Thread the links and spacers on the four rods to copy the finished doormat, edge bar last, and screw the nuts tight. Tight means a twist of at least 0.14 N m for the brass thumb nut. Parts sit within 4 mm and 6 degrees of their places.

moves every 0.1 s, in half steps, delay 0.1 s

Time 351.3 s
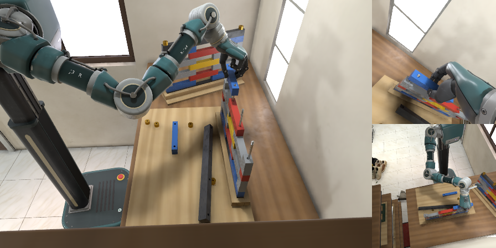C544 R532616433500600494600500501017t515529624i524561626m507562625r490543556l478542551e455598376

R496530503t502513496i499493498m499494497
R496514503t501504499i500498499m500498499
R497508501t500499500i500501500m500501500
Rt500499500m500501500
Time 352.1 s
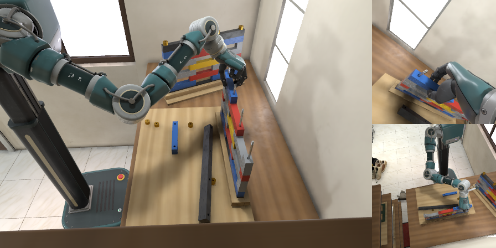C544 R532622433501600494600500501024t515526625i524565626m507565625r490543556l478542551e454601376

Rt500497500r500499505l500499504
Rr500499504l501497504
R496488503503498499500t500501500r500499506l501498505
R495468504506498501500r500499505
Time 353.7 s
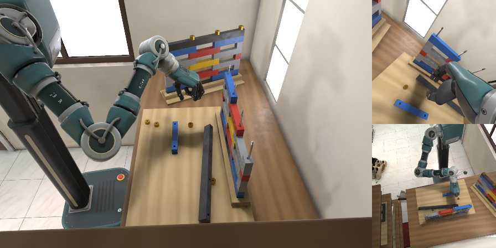C544 R490636424500600501600500502033t515523625i524571626m507570625r490540566l478539559e430617350

R444600481
R460604485e446518470
R474598493e460514482
R488578498
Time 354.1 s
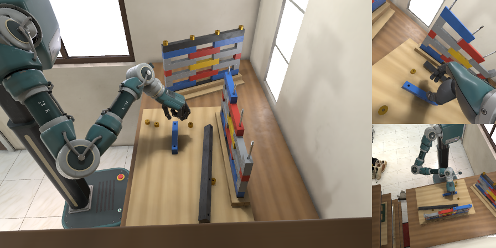C544 R480657420500600501600500502033t515523625i524571626m507570625r490540566l478539559e419621344

R495550502
R497522501
hold
hold
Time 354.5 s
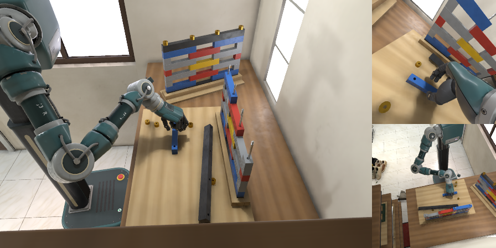C544 R479666420500600501600500502033t515523625i524571626m507570625r490540566l478539559e416623344

hold
hold
R499514502
R499528502
R496540503
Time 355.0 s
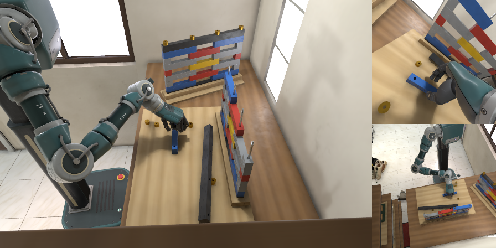C544 R480669420500600501600500502033t515523625i524571626m507570625r490540566l478539559e416623345

R497540501t500503500i500496500m499497500
R497534501t500506500i500494500m499495500
R499522502i500494500
R499512502t500505500i500493500m500495500
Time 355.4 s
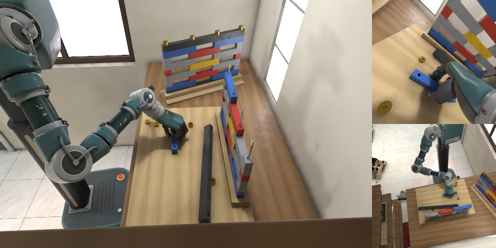C544 R480676420500600501600500502023t515528625i524566626m506566625r490540566l478539559e414625346

Rt500505500i500493500m500495500
Rt499500500i499498499m500495500
Rt500503499i499496499m500499500
R496496503t501510497i499493498m500497498r500500499l501500499
R497480501t502517495i499491497m500495497r500500497l501500497
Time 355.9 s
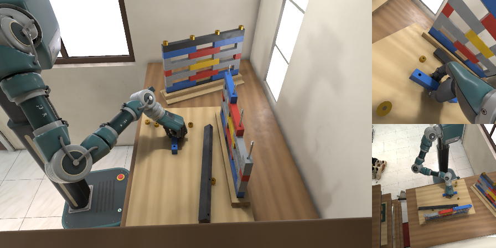C544 R480676420500600501600500502019t515529625i524562626m506563626r490540566l478539559e414625346

R500456500t502518495i498490497m500493497
R509430491t502518495i498490497m500492497r500500497l501500497e521476482
R518414480r500500497e527466476
R533408461l500500498e527454467
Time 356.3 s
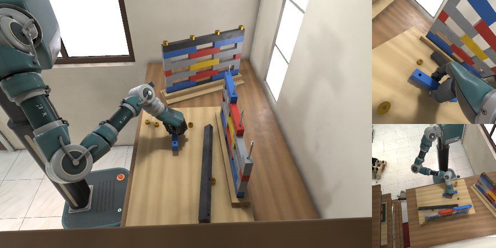C544 R481666419501600501600499502017t515530624i524562626m507563625r490540562l479539556e417621343

R544412449r500500497l500500498
R552414439
R553416440r500501497l500501498
R554416439
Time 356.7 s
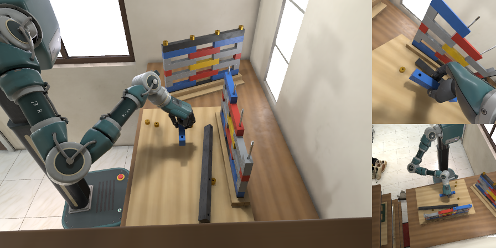C544 R490649408500600501600500502017t515530624i524562626m507563625r491540559l479540553e421611336

R554416439
R553416438r499501499l500501499
R552416439
R553416438
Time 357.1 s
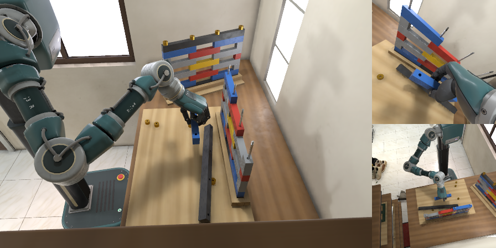C544 R501632395500600501600500503017t515530624i524562626m507563625r490541557l479541552e425601331

R554416439r500501499l500501499
R554416439
R553416440500498500500
R556418440
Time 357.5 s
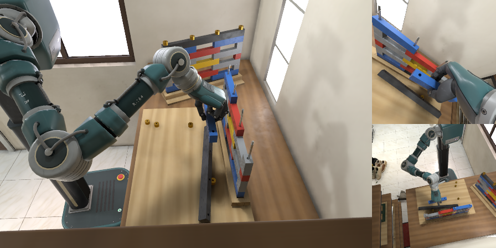C544 R513615382500600501600500503017t515530624i524562626m507563625r490542556l478542551e429593330

R561424443
R568448460
R572472478
R558498493
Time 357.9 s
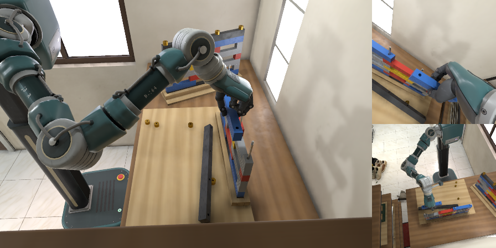C544 R527602371500600501600500504017t515530624i524562626m507563625r490542556l478542551e437588335

R537510500
R515512502
Re501496498
hold
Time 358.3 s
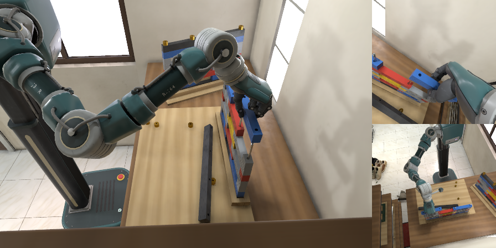C544 R534603370500600501600500504017t515530624i524562626m507563625r490542556l478542551e440588337

hold
R498504504496504498500
R498510504495506497500
R498510504
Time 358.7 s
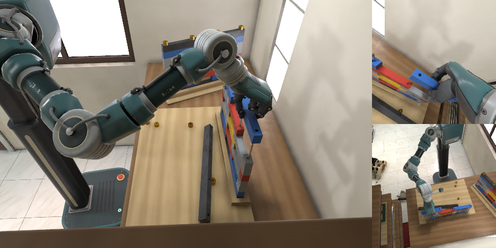C544 R534604370501600500600499502017t515530624i524562626m507563625r490542556l478542551e440588337

R496506503
R497506501
R497510501t503518494m499492497r500501500
R497512501
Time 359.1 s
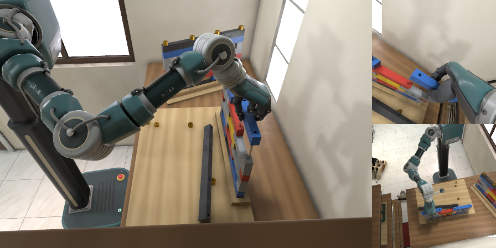C544 R534606370501600499600499501017t515530624i524562626m507563625r490542556l478542551e439589337

R496514503
R496514503
R496516503
hold
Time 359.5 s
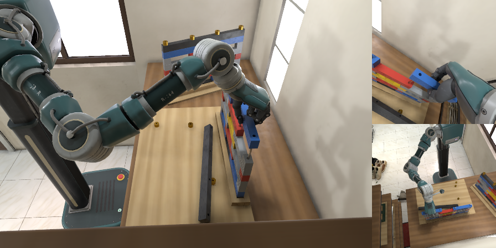C544 R534610370501600499600499501017t515530624i524562626m506563625r490543556l478542551e438591337

hold
hold
hold
R497496501507498499500
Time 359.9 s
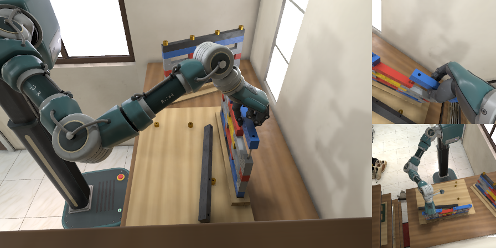C544 R534611370501600499600499501017t515530624i524562626m506562625r490543556l478542551e438591337

R498494499512496500500
R498496499510498499500
hold
R496500503
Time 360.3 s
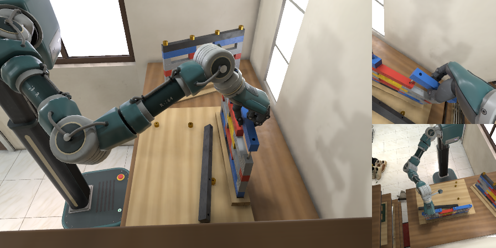C544 R534610370502600505600498502017t516530624i524562626m506562625r490543556l478542551e437591336

R496500503
hold
hold
R496496503493498501500
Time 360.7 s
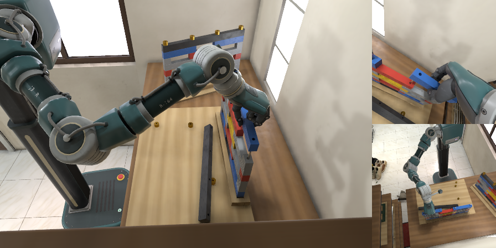C544 R534611370502600505600498502017t516530624i524562626m506562625r490543556l478542551e437591336

R495494504488498500500
R495494504489498499500
R497496501
R500498500
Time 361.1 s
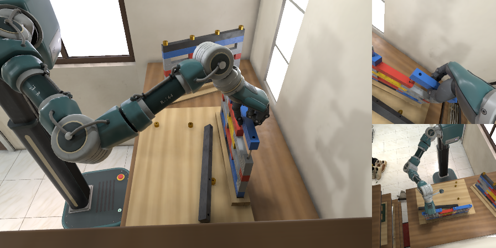C544 R534610370502600499600498504017t516530624i524562626m506562625r490543556l478542551e438591336

hold
R497498505
hold
R494496503
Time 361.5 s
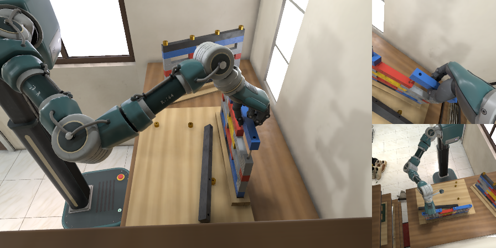C544 R534610371502600499600498504017t516530624i524562626m506562625r490543556l478542551e438591336

hold
R496500500t501517495
R499502502
R499502502
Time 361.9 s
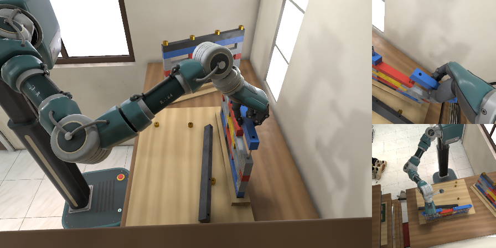C544 R534611370502600499600498504017t515530624i524562626m506562625r490543556l478542551e438591336

hold
hold
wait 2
R497514501500502500500
R496534503
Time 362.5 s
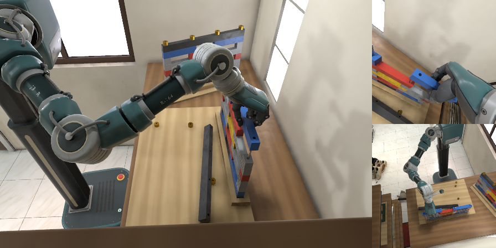C544 R534611370502600499600498504017t515530624i524562626m506562625r490543556l478542551e438591336

R496550503500502500500
R496552503
R496542503
R496526503t501513496i499493498m500494497
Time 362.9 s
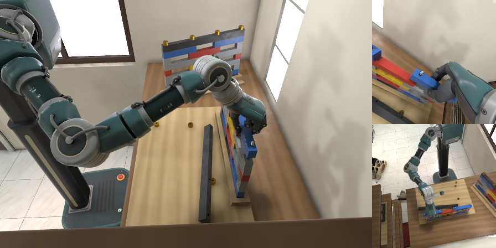C544 R534621370502600499600498502017t515530624i524562626m506562625r490543556l478542551e436595336

R499512502t500504499i500497499m500498499
R499506502t500499500i500501500m500501500
Rt500499500m500501500
Rt500499500i500502500m500502500
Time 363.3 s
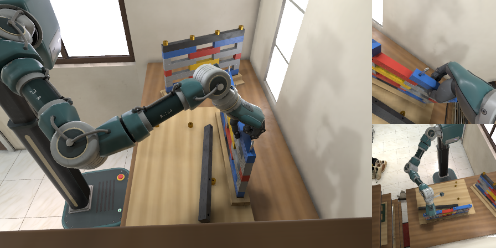C544 R534624370502600499600498502020t515528625i524563626m506564625r490543556l478542551e435596336

Rt500498500i500503500m500503500
Rt500495500i500507500m500505500r500499501l500499501
Rt500494500i499507500m500506500r500499502
Rt500497500m500504500r500498506l501498505
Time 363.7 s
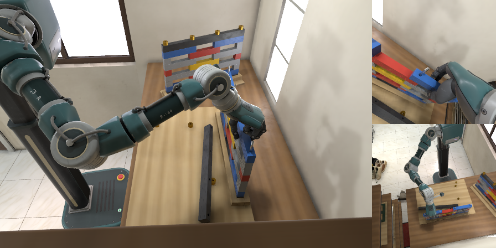C544 R534624370502600499600498502031t515524625i524570626m506569625r490542557l478541551e435596336

Rr500499504l500499503
R496494503i500500499l501499505
R496478503499500502500r500500502l501499504
R493458505501500503500l501499504
